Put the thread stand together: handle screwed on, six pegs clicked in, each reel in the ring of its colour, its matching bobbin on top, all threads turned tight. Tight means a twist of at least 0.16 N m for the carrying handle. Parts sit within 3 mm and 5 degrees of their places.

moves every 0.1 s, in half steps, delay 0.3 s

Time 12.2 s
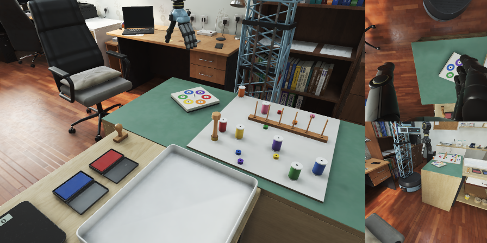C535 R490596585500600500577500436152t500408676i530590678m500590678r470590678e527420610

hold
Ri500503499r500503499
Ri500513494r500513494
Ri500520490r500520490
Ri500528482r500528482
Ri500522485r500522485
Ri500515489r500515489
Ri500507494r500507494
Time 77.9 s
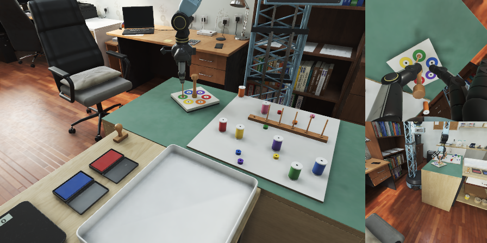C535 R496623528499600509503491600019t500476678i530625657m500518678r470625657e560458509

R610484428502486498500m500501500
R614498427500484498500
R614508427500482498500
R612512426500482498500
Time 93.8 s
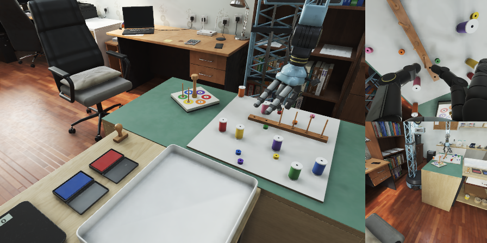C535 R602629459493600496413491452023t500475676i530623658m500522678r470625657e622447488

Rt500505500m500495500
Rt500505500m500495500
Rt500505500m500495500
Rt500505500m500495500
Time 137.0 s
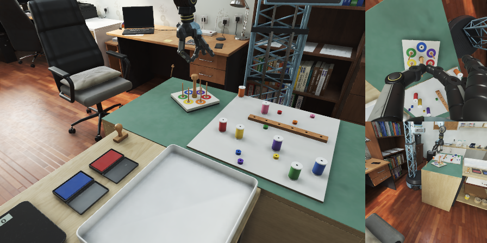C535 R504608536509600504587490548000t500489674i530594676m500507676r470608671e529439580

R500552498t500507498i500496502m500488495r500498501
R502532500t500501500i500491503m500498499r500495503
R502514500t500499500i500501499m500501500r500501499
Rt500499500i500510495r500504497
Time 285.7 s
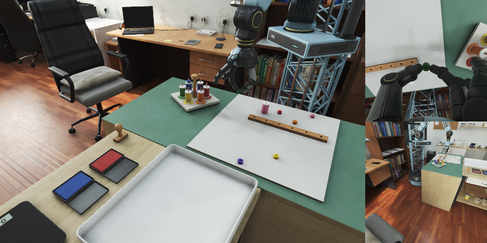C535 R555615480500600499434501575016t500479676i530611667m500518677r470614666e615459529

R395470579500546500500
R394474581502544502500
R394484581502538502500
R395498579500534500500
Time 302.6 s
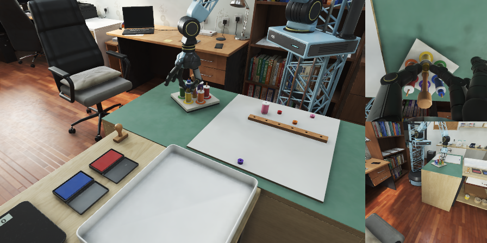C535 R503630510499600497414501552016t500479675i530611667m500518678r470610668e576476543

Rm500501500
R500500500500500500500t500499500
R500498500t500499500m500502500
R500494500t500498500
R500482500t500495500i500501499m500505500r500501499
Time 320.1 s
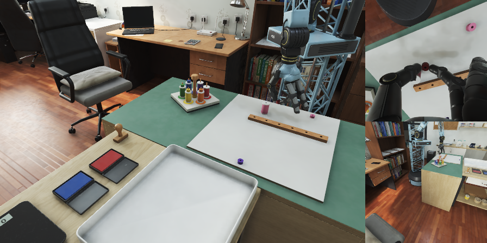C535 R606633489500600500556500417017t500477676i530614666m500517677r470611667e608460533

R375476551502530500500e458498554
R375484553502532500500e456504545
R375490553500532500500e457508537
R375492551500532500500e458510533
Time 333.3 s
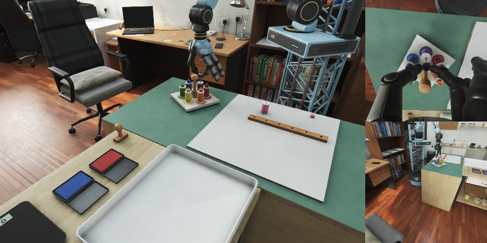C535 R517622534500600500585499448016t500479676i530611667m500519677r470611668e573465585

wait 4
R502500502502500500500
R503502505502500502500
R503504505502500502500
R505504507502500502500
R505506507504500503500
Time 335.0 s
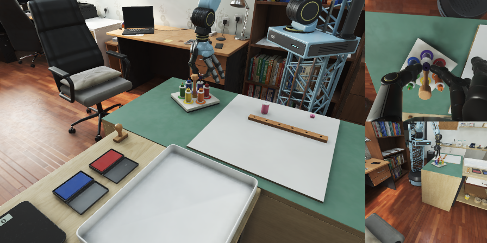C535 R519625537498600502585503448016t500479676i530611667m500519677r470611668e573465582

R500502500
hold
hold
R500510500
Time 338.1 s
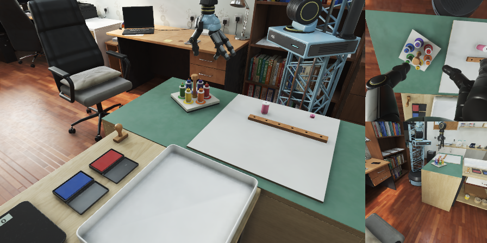C535 R524592523499600500585501448087t500445676i530624657m500555678r470622659e591451585

hold
hold
hold
hold
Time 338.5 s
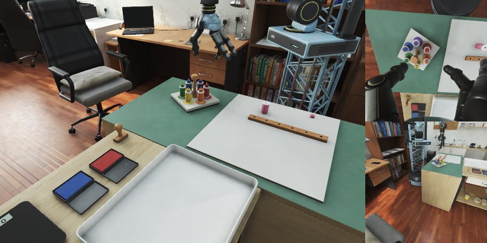C535 R524592522500600500585500448089t500443676i530624657m500555678r470622659e591451584

hold
hold
hold
hold
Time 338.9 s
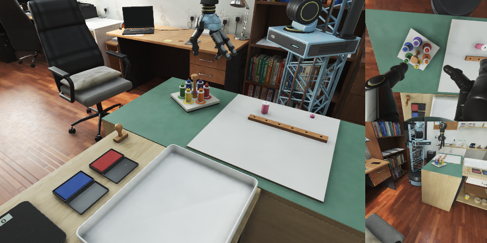C535 R524592522500600500585500448089t500443676i530624657m500555678r470622659e591451584

hold
hold
hold
hold
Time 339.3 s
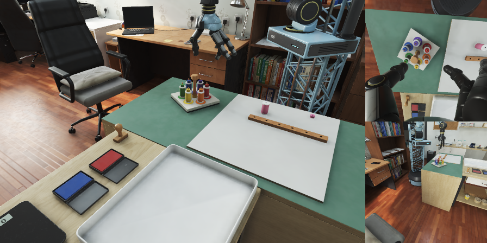C535 R524592522500600500585500448089t500443676i530624657m500555678r470622659e591451584

done
